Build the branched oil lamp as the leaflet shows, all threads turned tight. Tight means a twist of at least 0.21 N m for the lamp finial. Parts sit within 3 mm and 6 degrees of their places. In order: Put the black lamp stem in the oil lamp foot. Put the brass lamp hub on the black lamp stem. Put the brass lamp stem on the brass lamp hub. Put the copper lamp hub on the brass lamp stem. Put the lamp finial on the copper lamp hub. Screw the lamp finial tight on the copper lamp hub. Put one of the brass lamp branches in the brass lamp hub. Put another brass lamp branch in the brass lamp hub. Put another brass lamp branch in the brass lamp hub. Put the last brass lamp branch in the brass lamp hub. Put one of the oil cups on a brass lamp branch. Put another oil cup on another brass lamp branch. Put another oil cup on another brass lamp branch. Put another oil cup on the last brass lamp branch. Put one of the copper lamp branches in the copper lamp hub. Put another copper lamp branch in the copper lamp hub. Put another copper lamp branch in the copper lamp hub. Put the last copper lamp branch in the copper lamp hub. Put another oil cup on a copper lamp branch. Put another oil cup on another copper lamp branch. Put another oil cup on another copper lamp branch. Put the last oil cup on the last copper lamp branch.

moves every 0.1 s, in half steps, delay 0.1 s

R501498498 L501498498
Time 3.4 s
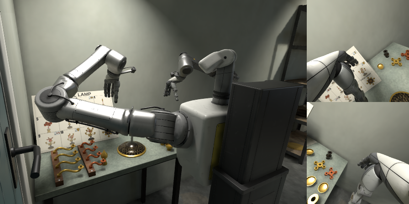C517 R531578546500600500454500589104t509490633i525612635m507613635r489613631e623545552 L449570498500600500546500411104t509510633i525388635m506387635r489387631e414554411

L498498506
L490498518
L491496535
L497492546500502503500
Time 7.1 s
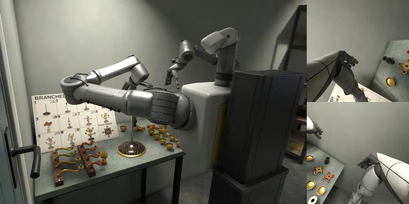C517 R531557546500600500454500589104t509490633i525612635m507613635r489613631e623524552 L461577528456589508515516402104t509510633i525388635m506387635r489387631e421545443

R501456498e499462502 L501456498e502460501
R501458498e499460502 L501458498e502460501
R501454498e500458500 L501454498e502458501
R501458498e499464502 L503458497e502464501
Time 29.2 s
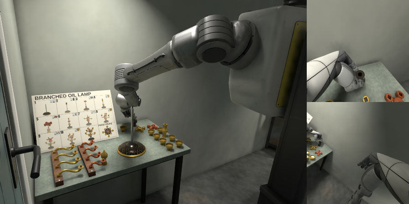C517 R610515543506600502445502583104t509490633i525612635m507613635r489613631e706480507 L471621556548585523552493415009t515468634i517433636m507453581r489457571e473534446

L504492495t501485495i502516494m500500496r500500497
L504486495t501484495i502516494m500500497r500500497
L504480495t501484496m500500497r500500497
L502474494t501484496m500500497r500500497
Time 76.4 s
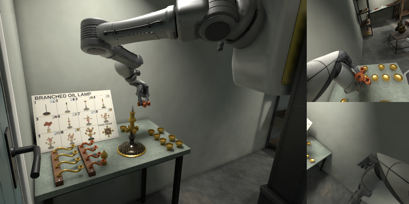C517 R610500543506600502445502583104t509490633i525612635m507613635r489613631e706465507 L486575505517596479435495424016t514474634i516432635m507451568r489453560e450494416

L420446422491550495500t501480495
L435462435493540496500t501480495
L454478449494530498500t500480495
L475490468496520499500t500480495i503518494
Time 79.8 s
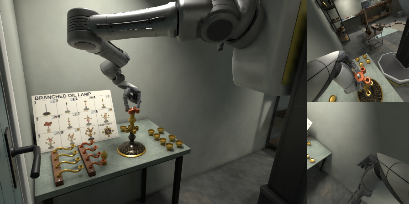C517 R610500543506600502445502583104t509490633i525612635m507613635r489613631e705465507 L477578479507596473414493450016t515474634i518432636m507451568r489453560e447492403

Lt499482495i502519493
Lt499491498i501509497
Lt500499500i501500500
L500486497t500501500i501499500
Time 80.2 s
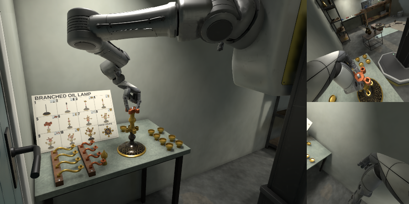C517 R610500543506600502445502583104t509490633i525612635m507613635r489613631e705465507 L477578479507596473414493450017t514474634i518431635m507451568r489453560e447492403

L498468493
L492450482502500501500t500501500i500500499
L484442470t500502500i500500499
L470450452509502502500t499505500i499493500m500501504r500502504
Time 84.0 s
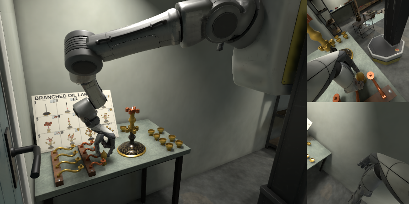C517 R609500543506600502445502583104t509490633i525612635m507613635r489613631e705465507 L448624444492597478412483456014t515472634i517431635m507453576r489457568e450508390

L501480498t501486497m500500497r500500497
L501476498t501486497m500500497r500499497
L503482500t501486497m500500497r500499497
L503490500t501486497m500500497r500499497
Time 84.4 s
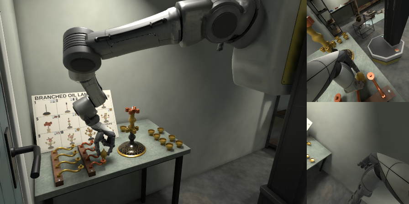C517 R609500543506600502445502583104t509490633i525612635m507613635r489613631e705465507 L448621444492597478412483456014t515472634i516431636m507453572r489456564e449506389

Lt501486497m500499497
Lt501486497r500499498
L503492500t501486496
L504476501t501486496r500498499
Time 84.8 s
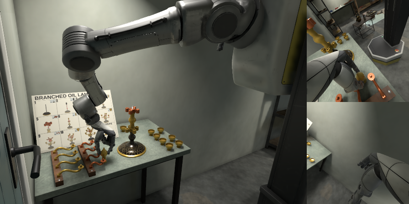C517 R609500543506600502445502583104t509490633i525612635m507613635r489613631e705465507 L448620444492597478412483456014t515472634i516431636m507452568r489455561e449506389

L505454504502498501500t500486496
L511428515500496500500t500487497e489450498
L518410529500490500500t500487497
L526394546499478502500t500487497
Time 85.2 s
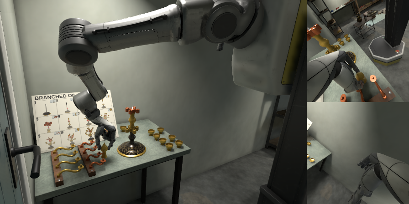C517 R609500543506600502445502583104t509490633i525612635m507613635r489613631e706465507 L449612446492597478412483455014t515471634i516430636m507452568r489453560e448499388

L531388559497468503500t500486497
L534386570496458507500t500486497
L535388576495452509500t500486497
L535390578496446505500t500486496
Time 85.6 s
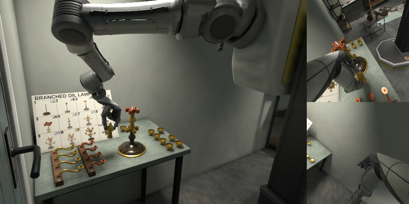C517 R609500543506600502445502583104t509490633i525612635m507613635r489613631e706465507 L454591457494597475424479439014t515472634i516430636m507452568r489453560e446486386

L531390577498442499500t500486496
L527390572504436493500t500487496
L524396564509434489500t500487496
L523420544512442489500t500487497e503462487
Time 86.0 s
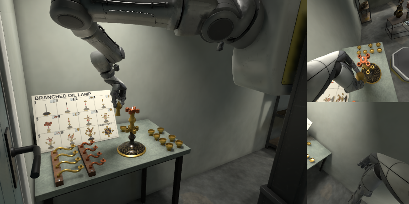C517 R609500543506600502445502583104t509490633i525612635m507613635r489613631e705465507 L461569473504596473454478414014t515471634i516430636m507452568r489453560e446476387

L522450527508456494500t500487497
L524480513504476495500t500487497
L526498504501490498500t500486497
L517504499t500486497
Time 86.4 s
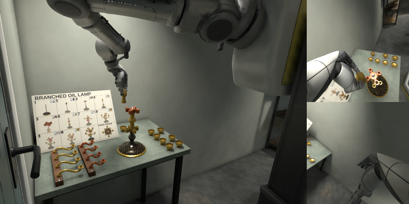C517 R610500543506600502445502583104t509490633i525612635m507613635r489613631e705465507 L466558480516597482483484403014t515472634i516431636m507452568r489453560e446471384

Lt500487497
Lt500487497
Lt500487497
Lt500487497
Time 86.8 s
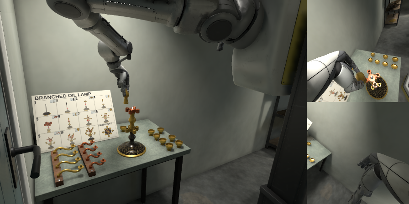C517 R609500543506600502445502583104t509490633i525612635m507613635r489613631e705465507 L467558480516597482484484403014t515472634i516431636m507452568r489453560e446471384

Lt500487497
L514498496503500500500t500486497
L532500494504500501500t500486497
L542502492504500501500t500486496
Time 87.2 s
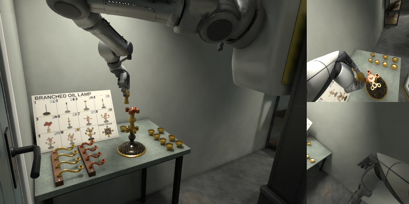C517 R609500543506600502445502583104t509490633i525612635m507613635r489613631e705465507 L469559480516597483483486402014t515472634i516431636m507452568r489453560e446471384

L539500492t500487496
L528502492503500500500t500487496
L517504496t500487497
L508508497t500487497
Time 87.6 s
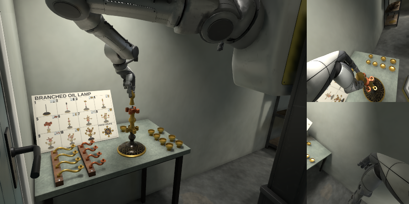C517 R610500543506600502445502583104t509490633i525612635m507613635r489613631e705465507 L476560479516598485484488402014t515472634i516431636m507452568r489453560e446472383

L504512498t500487497
L504514498t500486497
L504514498t500486497
L501508498t500486497
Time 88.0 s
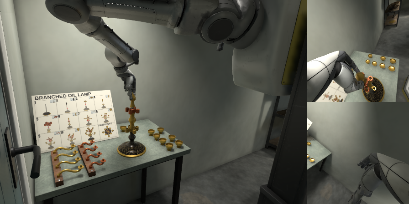C517 R609500543506600502445502583104t509490633i525612635m507613635r489613631e705465507 L476563479516598485483488402014t515472634i516431636m507452568r489453560e446473383

L501502498t500486497
Lt500486497
Lt500486497
Lt500486497
L504500498500508500500t500486497
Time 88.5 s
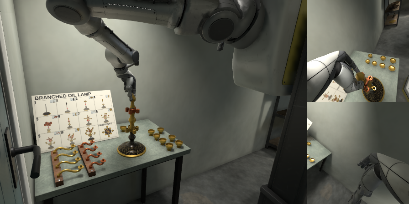C517 R610500543506600502445502583104t509490633i525612635m507613635r489613631e705465507 L476563479516598485483488402014t515472634i516431636m507452568r489453560e446474383

L504498498500520500500t500486497
L504498498500532500500t500486496
L504498498502542501500t500486496
L505498497502556501500t500486497
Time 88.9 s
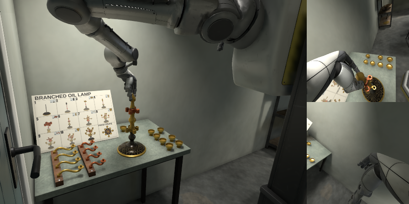C517 R609500543506600502445502583104t509490633i525612635m507613635r489613631e705465507 L476563479514598483472487405014t515472634i516431636m507452568r489453560e446474385

L507498498500572500500t499486497
L507498498499586502500t499487497
L507498498500600500500t499487497
L508498497500608500500t499487496e505540579
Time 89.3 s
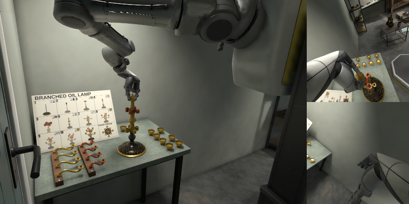C517 R609500543506600502445502583104t509490633i525612635m507613635r489613631e705465507 L476563479502598479425487435014t515471634i516430636m507452568r489453560e446480396

L508498497500610500500t499487496e510534586
L508498494499610502500t499487496
L507498492499610502500t499487497
L505498494499610502500t499486497
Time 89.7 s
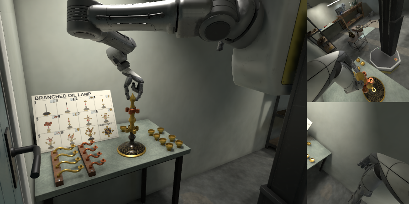C517 R609500543506600502445502583104t509490633i525612635m507613635r489613631e705465507 L477564478489598483401488495014t515472634i516431636m507452568r489453560e447484407

L504498493500612503500t499486497e519516570
L502498491500608503500t499486497
L501498493499604504500t499486497
L500498494499588504500t499486497
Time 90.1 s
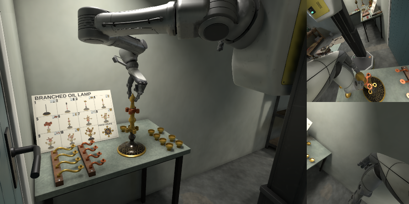C517 R610500543506600502445502583104t509490633i525612635m507613635r489613631e706465507 L477564478480598496426488566014t515472634i516431636m507452568r489453560e450488419

L501498496500564503500t499486497
L500498497502540501500t499486496
L500498497502524501500t499486496
L501498498499514502500t499486496
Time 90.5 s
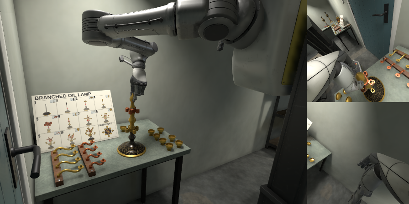C517 R610500543506600502445502583104t509490633i525612635m507613635r489613631e706465507 L477564478480598506465487593014t515472634i516431636m507452568r489453560e451489423

L501498498499512502500t499487497
L501498498502510501500t499486497e502494507
L500498497502510501500t499487497
L501498498500508500500t499487497e504494511
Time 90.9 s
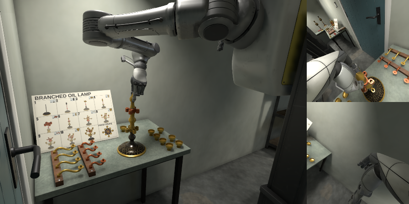C517 R610500543506600502445502583104t509490633i525612635m507613635r489613631e705465507 L477564478480598508474487596014t515471634i516431636m507452568r489453560e452489423

L501498498t499487496e502494507
Lt499487496
Lt499487496
Lt499487497
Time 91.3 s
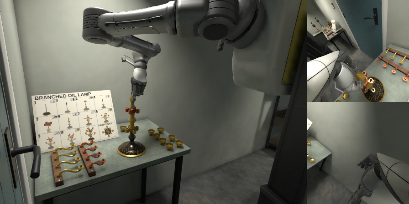C517 R610500543506600502445502583104t509490633i525612635m507613635r489613631e706465507 L477564478481598508477487597014t515472634i516431636m507452568r489453560e452487424

Lt499494499i501507498
Lt500500501i500499500
L501498498502492501500t500501500
L500498500502478501500
L502500501501456498500t500501500i500499500
L502500501501438498500t500502500
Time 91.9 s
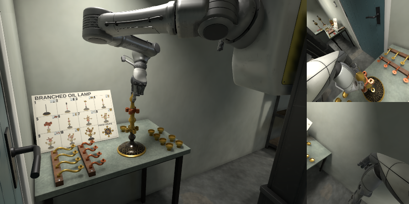C517 R610500543506600502445502583104t509490633i525612635m507613635r489613631e706465507 L477563478479598507468487594017t515473634i516428636m507452568r489453560e451487423

L502500501501418498500t499505500i500495500m500500501r500501501
L502498501504404498500i500493500m500501506r500502505
L502498501506396500500i500495500r500501506e487490460
L500498500506394500500t500500501m499500507r500501506
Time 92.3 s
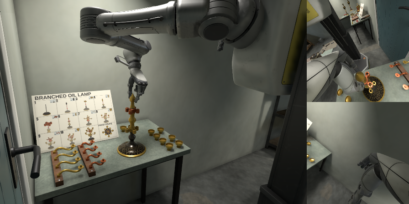C517 R610500543506600502445502583104t509490633i525612635m507613635r489613631e706465507 L477564478479598497426486566023t514477634i516424636m507452570r489454562e450487419

L499498502506394500500t500499500m499500506r500501506
L497498500506394500500m499500506
Re496500502 L497498500504392501500r500501503e489470434
L497498500504392501500m500500502
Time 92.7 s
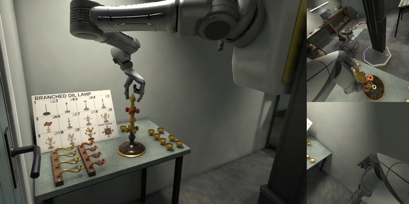C517 R610500543506600502445502583104t509490633i525612635m507613635r489613631e706465507 L477564478485598486401484498023t514477634i516422636m507453578r489456570e447483407

L497498500504396501500
L498498499503402503500r500500501
L500498497503412503500
L500498497503420503500
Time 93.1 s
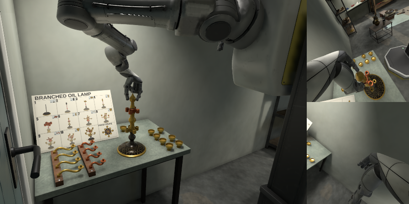C517 R610500543506600502445502583104t509490633i525612635m507613635r489613631e706464507 L476564479496598479428483432023t514477634i516421636m507453580r489456571e446477394

L500498497503428503500
L501498498503432503500
L503498497500434503500
L501500496500432503500
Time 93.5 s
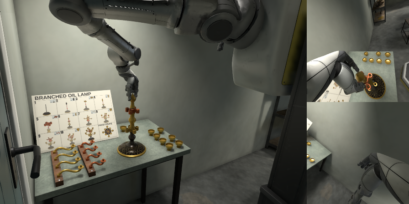C517 R610500543506600502445502583104t509490633i525612635m507613635r489613631e706464507 L476564479505598480473483405023t514477634i516421636m507453580r489456571e446474386

L501500496500426503500
L501500496500416503500
L500498497499408502500
L500498497497400503500e499544526
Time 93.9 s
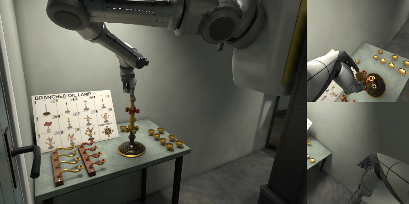C517 R609500543506600502445502583104t509490633i525612635m507613635r489613631e706464507 L476564478513598485524482405023t514477634i516421636m507453580r489456571e446478383

Re496510505 L501498496496396502500
L501498496496394502500
L502500494496400502500
L502498494496412502500e505542558
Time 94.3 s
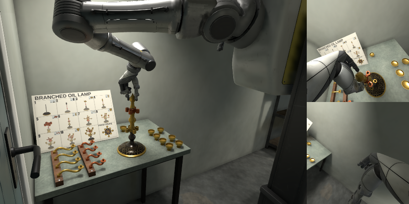C517 R609500543506600502444502583104t509490633i525612635m507613635r489613631e705465507 L476564478521598495581480445023t514477634i516421636m507453580r489456572e446487389

L502498494496432502500
L502500494497454500500
L503500497497472500500
L501498496497480500500
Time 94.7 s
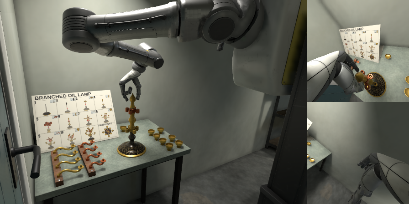C517 R610500543506600502444502583104t509490633i525612635m507613635r489613631e705465507 L476564478521598505598480491023t514477634i516421636m507453580r489456572e447494397

L503498497497488500500
hold
hold
Li500503499
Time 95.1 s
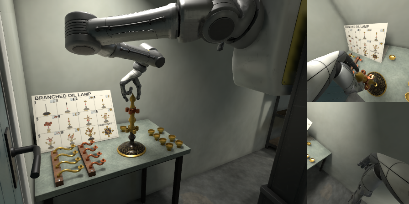C517 R610500543506600502445502583104t509490633i525612635m507613635r489613631e705465507 L476564478520598506598480501023t514477634i516421636m507453580r489456572e447495399

Lt501497500i500506499
Lt501496500i500506499
Li500504500
Lt501496500i500504500
hold
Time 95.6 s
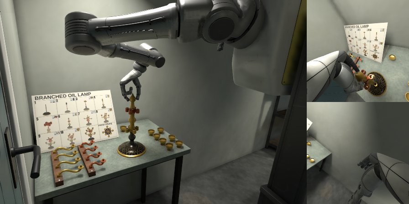C517 R610500543506600502445502583104t509490633i525612635m507613635r489613631e705465507 L476564478520598505598480500017t515473634i517427635m507453580r489456572e447495399

Lt500499500i500499500
Lt500496499i500504499r500500499
Lt500491498i501510498m500500497r500500497
Lt501486496i502514496
Lt501487497m500500496r500500497
L501498498500506500500t501486497i502513497m500500497r500500497
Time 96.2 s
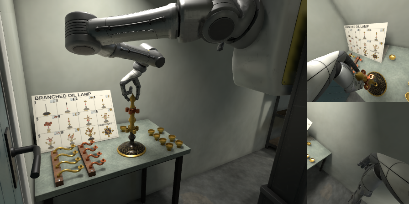C517 R610500543506600502445502583104t509490633i525612635m507613635r489613631e705465507 L476564478520598505598480500014t515471634i517429635m507453577r489456569e447495399

L500496500500518500500t501486497m500500497r500500497
L500496500500538500500t501486497i501513497m500500497r500500497
L502498501501558498500t501486496m500500497r500499497
L502498501501578498500t501486496m500500497r500499497
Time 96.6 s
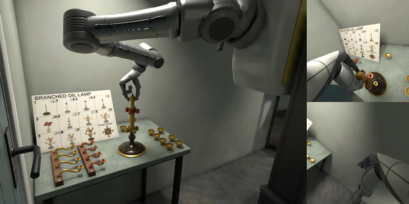C517 R610500543506600502445502583104t509490633i525612635m507613635r489613631e705465507 L476564478520598501596480483014t515471634i516429635m507453573r489456565e447494397

L502498501501592498500t501486496m500500497r500499497
L503498503500600500500t501486497m500500497r500499497e496452462
L503498503501604498500t500486497m500499497
L503498503501602498500t500487497r500499498
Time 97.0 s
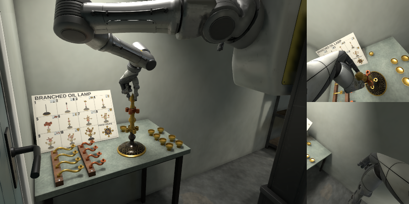C517 R610500543506600502445502583104t509490633i525612635m507613635r489613631e705465507 L476564478517598488566480428014t515471634i516429635m507453570r489455561e446486389

L504498501501598498500t500486496r500499499
L504498501501594498500t500486496m500499499
L506498500501586498500t500486496
L504498498501580498500t500486496
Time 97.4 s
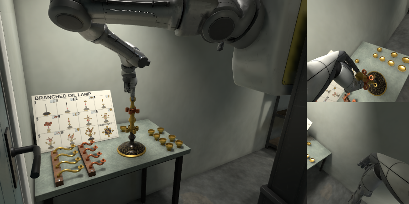C517 R610500543506600502445502583104t509490633i525612635m507613635r489613631e705465507 L476564479504598480499480402015t515471634i516429635m507451568r489454560e446477386

L504498498500574497500t500486496
L504498498498574499500t500486497
L504498498500572500500t500487497
L505498497500576500500t500487497
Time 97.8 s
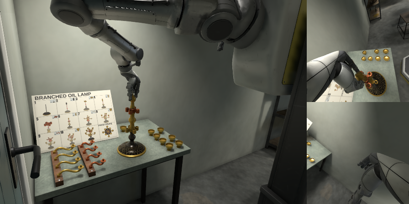C517 R610500543506600502445502583104t509490633i525612635m507613635r489613631e705465507 L477564479495598480456480413015t515471634i516429635m507451567r489454560e446475388

L505498497498580499500t500487497
L505498497497588500500t500487497
L504498495497596500500t500487497
L505498494498602499500t500487496e504522562
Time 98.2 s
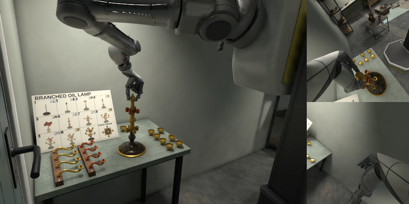C517 R610500543506600502445502583104t509490633i525612635m507613635r489613631e705465507 L477564478485598486415480451015t515471634i516429635m507451567r489454560e446476395

L504498493498604499500t500487497e505520561
L502498494499606502500t500487497e508522563
L502498494499606502500t500487497
L502498494499606502500t500487497
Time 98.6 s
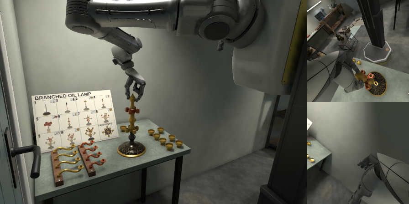C517 R609500543506600502445502583104t509490633i525612635m507613635r489613631e705465507 L477564478480598501404480521015t515471634i516429635m507451567r489454560e447480405

L501498493499604502500t500487497
L500498494497604503500t499487497
L500498494497604503500t499487496e510506540
L500498494499604502500t499487497
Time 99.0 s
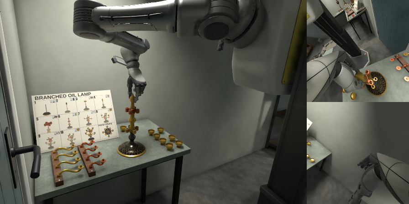C517 R609500543506600502445502583104t509490633i525612635m507613635r489613631e705465507 L477564478485598514442480579015t515471634i516429635m507451567r489454560e448483413

L498498496499604502500t499487497
L498498496500594503500t499486497
L498498496500578503500t499486497
L500498497500554503500t499486496
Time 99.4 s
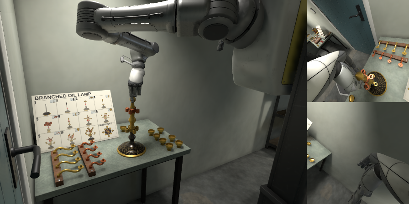C517 R610500543506600502445502583104t509490633i525612635m507613635r489613631e705465507 L476564477497598521506480598015t515471634i516429635m507451567r489454560e449484417

L501498498499532502500t499486496
L501498498500518500500t499486496
L501498498502512501500t499487496
L501498498502510501500t499487497
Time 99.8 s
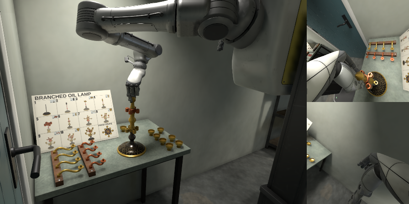C517 R610500543506600502445502583104t509490633i525612635m507613635r489613631e705465507 L476564478501598520528480594015t515471634i516429635m507451567r489454560e449484417

L503498497500510500500t499487497
Lt499487497
Lt499486497
Lt499486496
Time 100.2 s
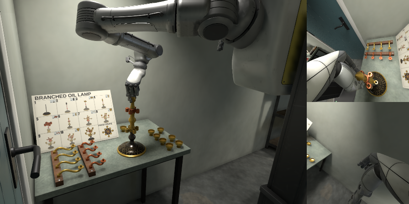C517 R609500543506600502445502583104t509490633i525612635m507613635r489613631e705465507 L476564477502598520532480593015t515471634i516429635m507451567r489454560e449484417

L501496498502500501500t499486496
Lt499487496
Lt499487497
Lt499494499i501506499
Lt500500501i500499500
L503496497500494500500t500501500
L503498497500482500500
L504500498500462500500t500500499i500499500
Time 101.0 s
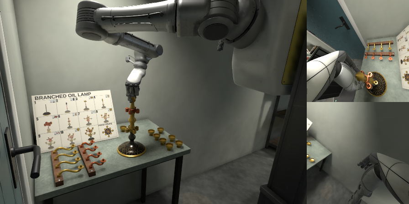C517 R610500543506600502445502583104t509490633i525612635m507613635r489613631e705465507 L476564477501598520530480593017t515473635i516428636m507451567r489454560e449484417

L504500498500442500500t500501500
L504498498500424500500t499505500i500494500m500500501r500501501e502498507
L504498498500410500500m500501506r500502505
L506496500501400498500t499503500m500502508r500501506
